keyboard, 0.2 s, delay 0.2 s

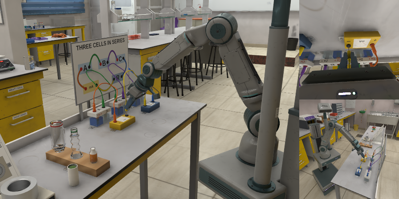R -108 450 1317, -52 82 25, -44 0 -90, 10. Base. Camera 530, 0 30 95, 100 2 0

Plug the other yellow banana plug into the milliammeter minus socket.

> f6 x10
